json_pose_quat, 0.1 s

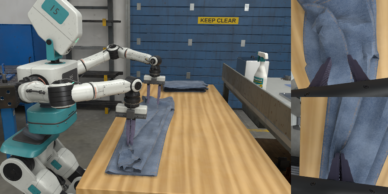R 488 -232 24, -5 0 -100, 100 2 -5, 3. L 548 319 52, -3 0 -100, 100 -3 -3, 50. Base. Camera 660 -1308 517, -10 96 -26, 99 10 1
{"right": {"position": [0.488, -0.232, 0.024], "rotation": [0.018, -0.699, -0.715, 0.016], "gripper": 0.003}, "left": {"position": [0.548, 0.319, 0.052], "rotation": [0.010, -0.717, -0.696, 0.013], "gripper": 0.050}, "base": [0.000, 0.000, 0.000]}

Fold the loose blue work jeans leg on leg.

{"right": {"position": [0.476, -0.232, 0.024], "rotation": [0.018, -0.699, -0.714, 0.017], "gripper": 0.005}, "left": {"position": [0.549, 0.319, 0.052]}, "base": [0.012, 0.000, 0.000]}
